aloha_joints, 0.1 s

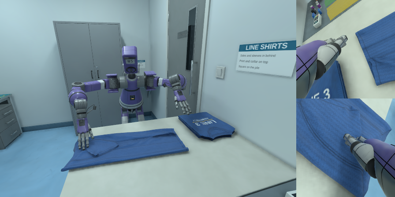R joints 128 59 -104 80 -92 61 -162, 586 -354 820, -29 -2 -96, 95 8 -29, 31, tips 56 104 74, 26 144 96, 4 156 99, -18 145 98. L joints 116 56 -64 99 64 -87 46, 592 275 953, -8 -1 -100, -99 -13 8, 30, tips 55 -104 74, 27 -143 97, 5 -154 102, -18 -144 97. Torso joints 312. Base. Camera 1464 -113 1334, -94 19 -30, 20 98 -2
[2.020, 0.977, -1.124, 1.727, 1.125, -1.525, 0.799, 0.31, 0.055, -0.104, 0.074, 0.027, -0.143, 0.097, 0.005, -0.154, 0.102, -0.018, -0.144, 0.097, 2.238, 1.034, -1.817, 1.404, -1.605, 1.064, -2.831, 0.32, 0.056, 0.104, 0.074, 0.026, 0.144, 0.096, 0.004, 0.156, 0.099, -0.018, 0.145, 0.098, 0.312, 0.000, 0.000, 0.000]

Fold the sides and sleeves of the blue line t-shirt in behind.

[2.021, 0.972, -1.125, 1.722, 1.124, -1.525, 0.798, 0.31, 0.056, -0.103, 0.075, 0.027, -0.143, 0.097, 0.005, -0.153, 0.102, -0.018, -0.144, 0.098, 2.219, 1.023, -1.822, 1.386, -1.599, 1.058, -2.839, 0.30, 0.056, 0.103, 0.074, 0.026, 0.143, 0.096, 0.004, 0.153, 0.102, -0.018, 0.145, 0.098, 0.312, 0.000, 0.000, 0.000]
